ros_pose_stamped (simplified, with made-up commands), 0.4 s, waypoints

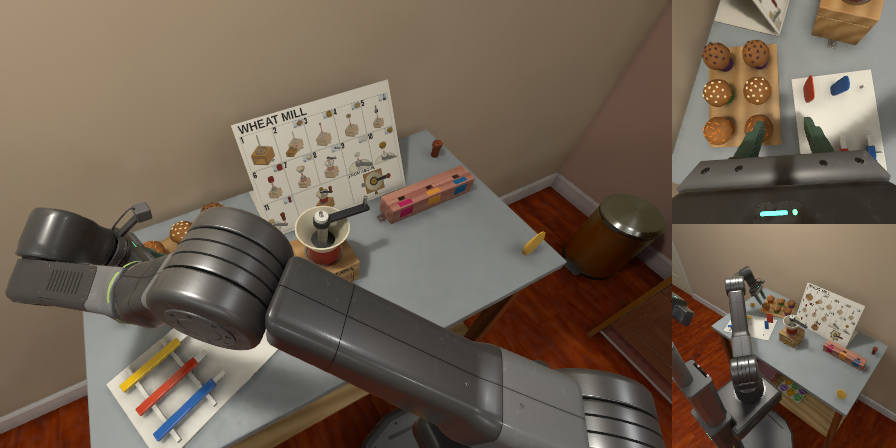R 592 463 148, 17 -38 -91, -91 -41 0, 56. Base. Camera 116 281 764, 58 -22 -79, -38 -93 -1
pose: {position: {x: 0.5920, y: 0.4627, z: 0.1479}, orientation: {x: 0.821, y: -0.530, z: 0.179, w: 0.116}}
gripper: {position: 0.0562}
base: {forward: 0.0000, left: 0.0000, turn_left: 0.000}

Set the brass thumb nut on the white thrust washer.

pose: {position: {x: 0.5998, y: 0.5201, z: 0.1308}, orientation: {x: 0.931, y: -0.303, z: 0.193, w: 0.063}}
base: {forward: -0.0001, left: 0.0000, turn_left: 0.000}
